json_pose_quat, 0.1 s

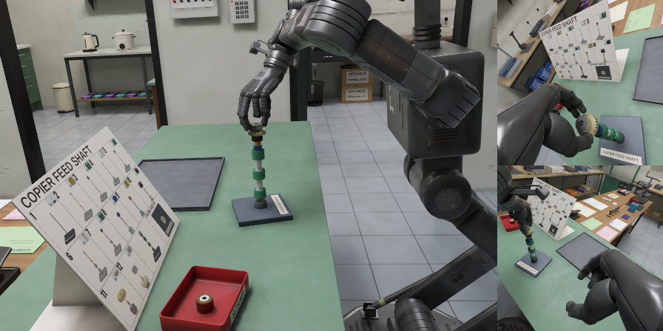R 377 -194 337, -17 39 -91, 92 40 0, 26, tips 15 18 124, 15 75 125, 6 44 74, -10 40 66, -21 39 59. L 451 127 243, 0 -1 -100, -67 -74 0, 35, tips 15 -22 124, 23 -72 126, 7 -72 126, -10 -40 66, -22 -39 60. Base. Camera 364 1199 540, 10 -93 -35, -99 -8 -6
{"right": {"position": [0.377, -0.194, 0.337], "rotation": [0.181, -0.537, -0.816, -0.118], "gripper": 0.026, "thumb": [0.015, 0.018, 0.124], "index": [0.015, 0.075, 0.125], "middle": [0.006, 0.044, 0.074], "ring": [-0.010, 0.040, 0.066], "little": [-0.021, 0.039, 0.059]}, "left": {"position": [0.451, 0.127, 0.243], "rotation": [0.002, 0.933, -0.361, 0.004], "gripper": 0.035, "thumb": [0.015, -0.022, 0.124], "index": [0.023, -0.072, 0.126], "middle": [0.007, -0.072, 0.126], "ring": [-0.010, -0.040, 0.066], "little": [-0.022, -0.039, 0.060]}, "base": [0.000, 0.000, 0.000]}

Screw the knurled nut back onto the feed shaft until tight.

{"right": {"position": [0.377, -0.195, 0.337], "rotation": [0.181, -0.536, -0.816, -0.118], "thumb": [0.016, 0.018, 0.124], "ring": [-0.010, 0.040, 0.065], "little": [-0.021, 0.040, 0.059]}, "left": {"position": [0.451, 0.126, 0.244], "rotation": [0.000, 0.989, -0.151, -0.001], "little": [-0.021, -0.039, 0.060]}}
